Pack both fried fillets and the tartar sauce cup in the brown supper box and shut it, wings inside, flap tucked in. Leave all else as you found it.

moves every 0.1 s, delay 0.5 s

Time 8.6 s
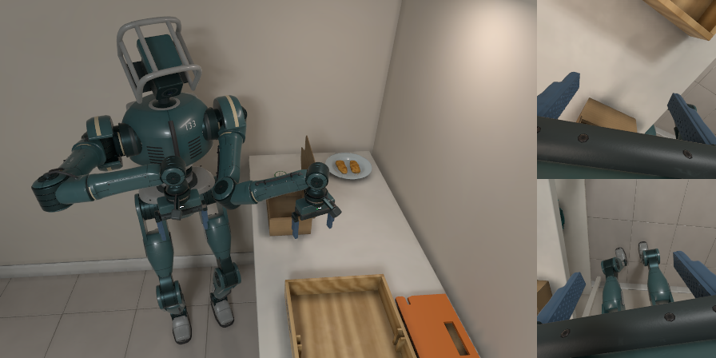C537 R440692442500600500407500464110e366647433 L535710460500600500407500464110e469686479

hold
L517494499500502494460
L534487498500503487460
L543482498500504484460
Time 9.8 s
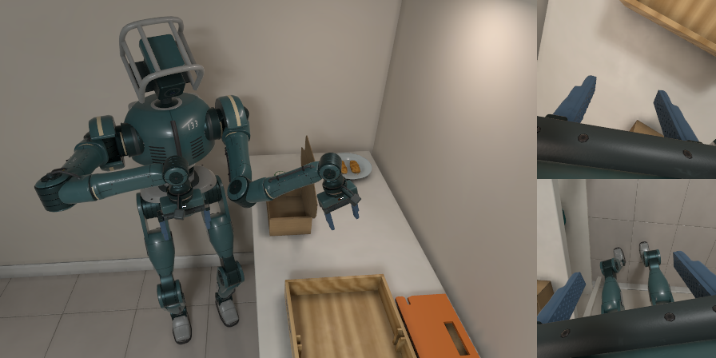C537 R441692442500600500407500464110e367647433 L561698458532595498409531472068e481685479

L535457497502505481500e517491503
L532456497503505481500e517491503
L530454498503504481500
L528451498503504481500
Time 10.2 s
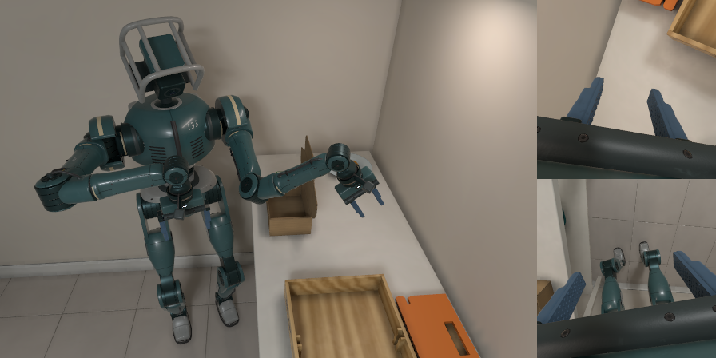C537 R441692442500600500407500464110e367647433 L581681457560580497421558480056e492681480

L526450498503504481500
L524450498504504481500
L522449499504504482500
L519448500504504482500
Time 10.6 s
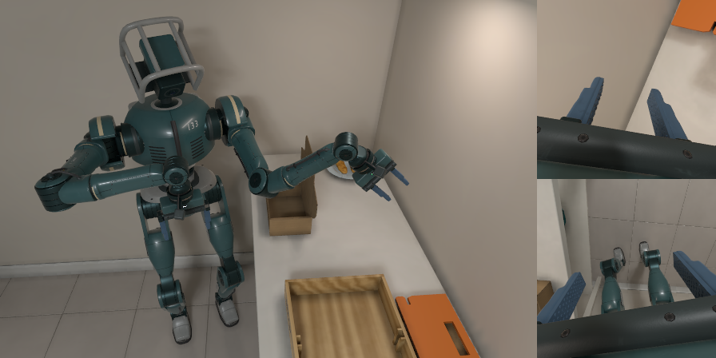C537 R441692442500600500407500464110e367647433 L596661455579560495439579488056e499677481

L517446501504504481500
L515446501504503481500e513485506
L514446502504503481500e512484506
L511446503504503481500
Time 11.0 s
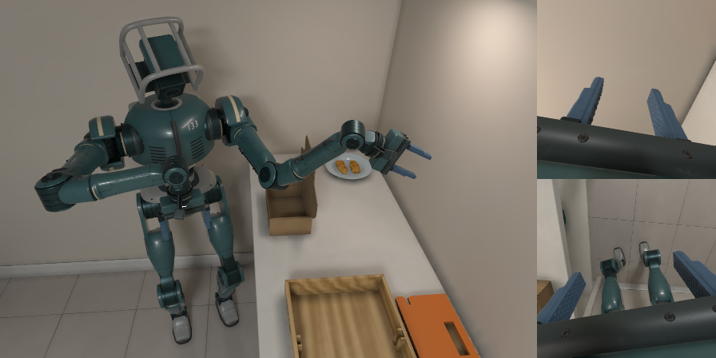C537 R441692442500600500407500464110e367647433 L605642455592540493460592495056e505673483

L509446505505502481500
L508447507505502482500
L507448509505502482500
L505448511505502481500
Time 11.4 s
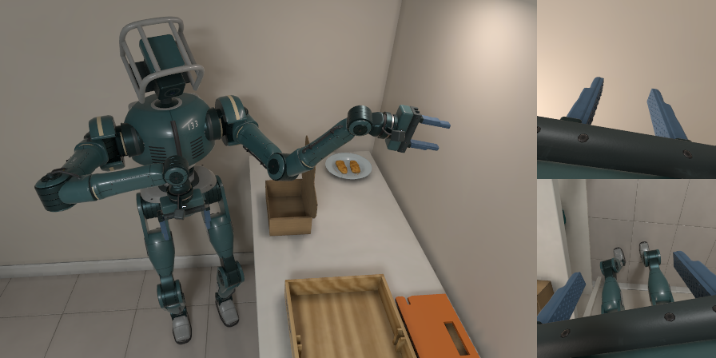C537 R441692442500600500407500464110e367647433 L613618455599513490487599502056e512666486

L504449512505502481500
L503451515505501481500
L502452518505501482500
L501454522505501482500
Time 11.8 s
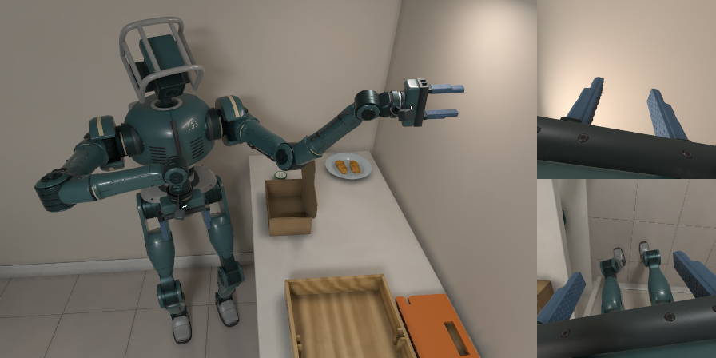C537 R441692442500600500407500464110e367647433 L617591459598483487518598510056e520657491

L500457525505500481500
L500461527506500481500
L500464529506500482500
L499469532507500482500
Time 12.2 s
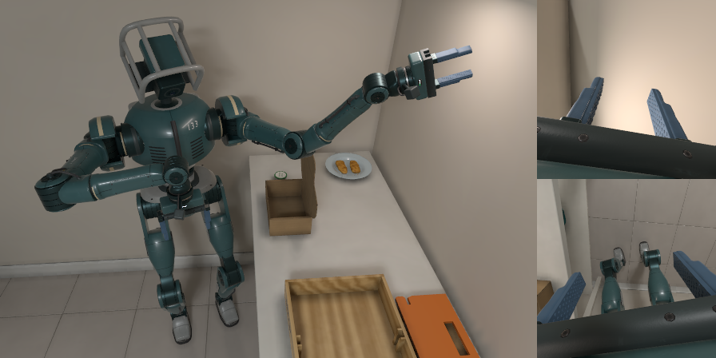C537 R441692442500600500407500464110e367647433 L619572464590460484542589516056e525652496

L497474534508500482500
L498481535509500483500
L497488534510501484500
L497498531511501485500
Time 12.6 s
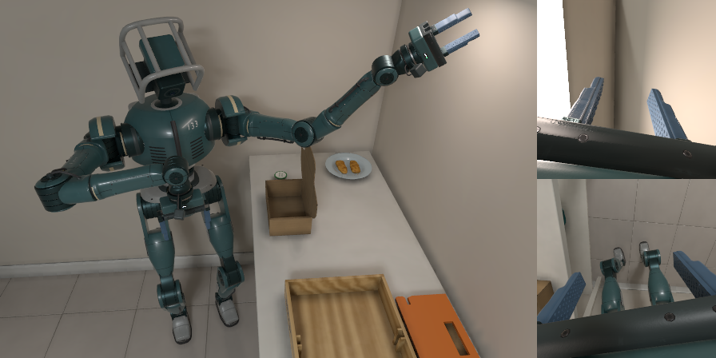C537 R441692442500600500407500464110e367647433 L619553475576438480565573522056e532646505

L498506527512501487500
L499507515508501492500
L500503505
hold
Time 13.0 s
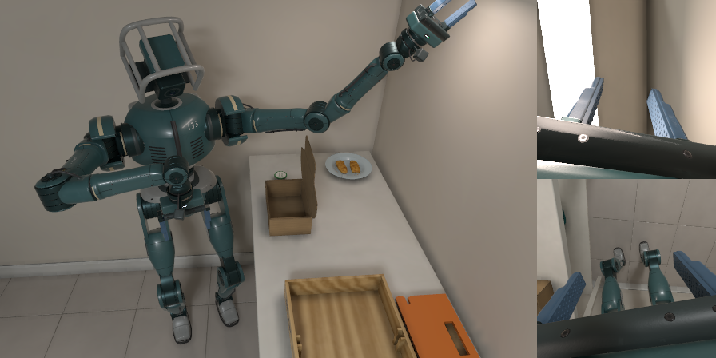C537 R441692442500600500407500464110e367647433 L618543491558423472581550530056e542643525

L499499498501500500500
L500500500
L501500501500500500500
L500500500
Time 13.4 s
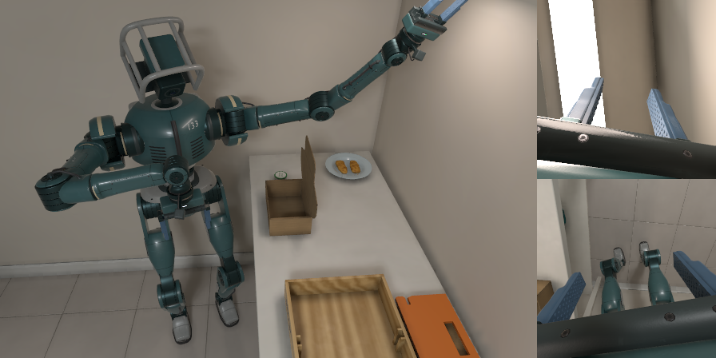C537 R441692442500600500407500464110e367647433 L617544501545419462588533535056e547643545

L499501501501500499500
L498509508506501496500
L497519515512501492500
L499529516516502491500
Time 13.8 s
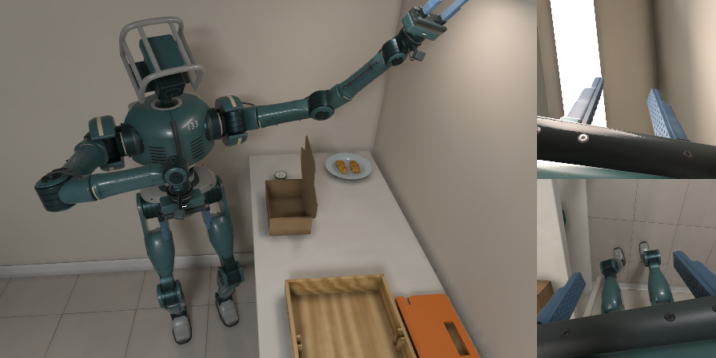C537 R441692442500600500407500464110e367647433 L617544500545420461588532535056e547643546

L499536511518503493500
L499542506519503495500
L499546504519502496500
L500549503519502497500
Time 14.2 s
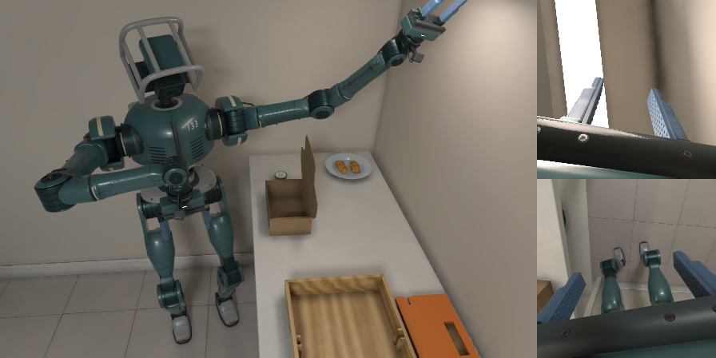C537 R441692442500600500407500464110e367647433 L616546502541420456590526536056e547644549

L500552502519503498500
L500554501519503500500
L500556502520503501500
L499557503519502501500
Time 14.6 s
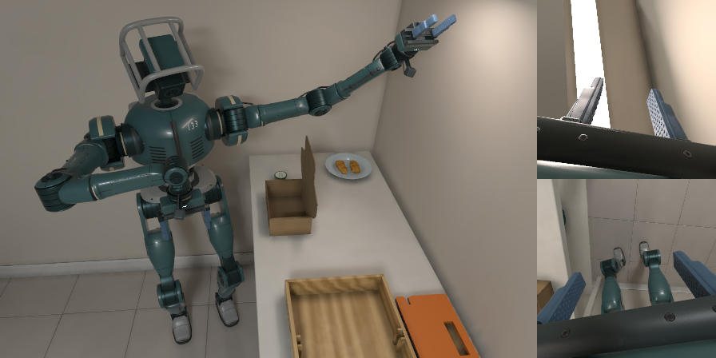C537 R441692442500600500407500464110e367647433 L616563507531431435593507537056e547649565

L499559504519502501500
L499559506519502502500
Re501500500 L499558508518502503500e492510515
L499558509518502503500
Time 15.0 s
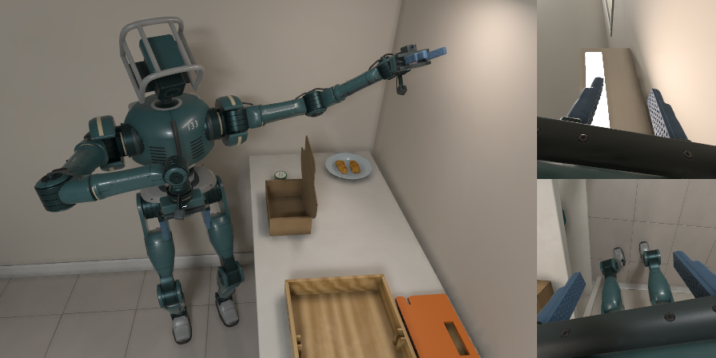C537 R441692442500600500407500464110e367647433 L616586507528452417594495534056e545655576

L498559511518502504500
L497559513518501504500
L497557516518501503500
L497556518518501504500
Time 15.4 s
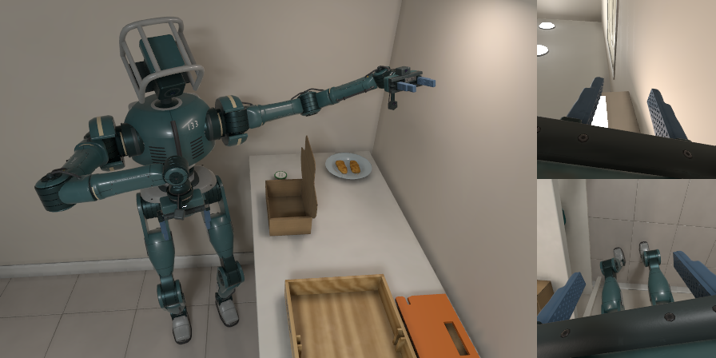C537 R441692442500600500407500464110e367647433 L616615510526481405595487528056e540661587

L497555519517501504500e492503511
L496555521517501504500e494504509
L496554524518501504500
L495553526518501504500
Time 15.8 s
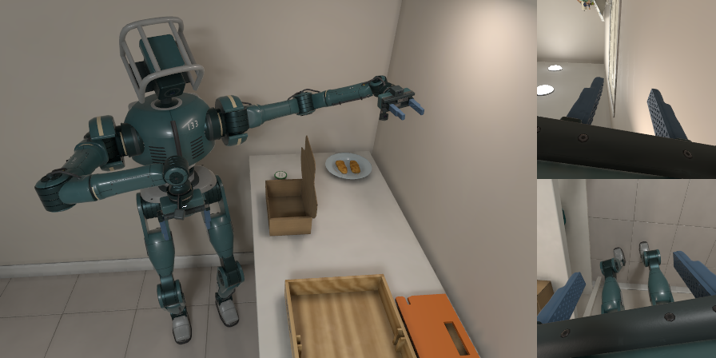C537 R441692442500600500407500464110e367647433 L615641515524509403596485523056e536663594

L494553528517501504500
L494551531518501504500
L494549533518501504500
L494548535518500504500
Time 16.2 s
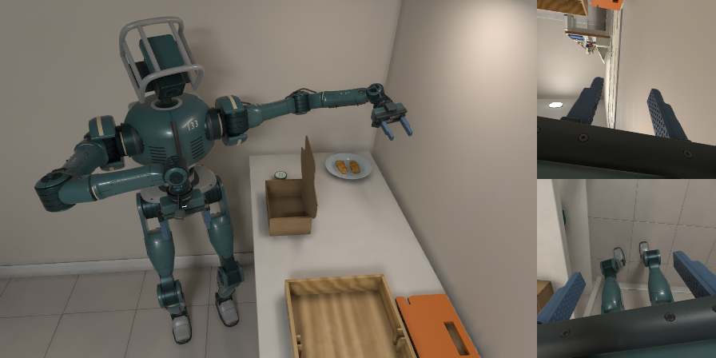C537 R441692442500600500407500464110e367647433 L614662523522531408597485519056e533664598

L494546537518500504500e495499505
L493544540519501504500
L493543541519502504500
L493540543519501504500
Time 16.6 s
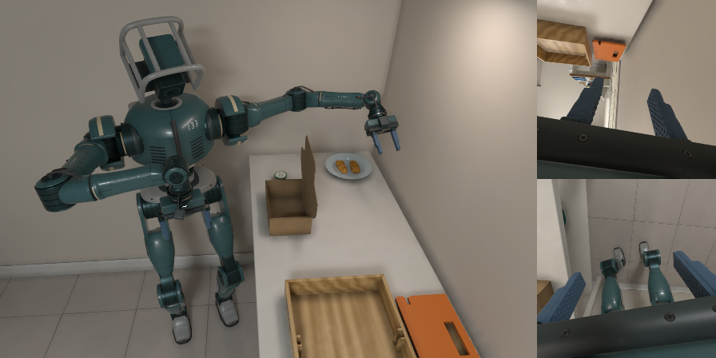C537 R441692442500600500407500464110e367647433 L612685536519556419598486513056e530663602

L494536544519501504500
L494534546519502504500
L494531546519502504500
L494527547519502503500e502497498
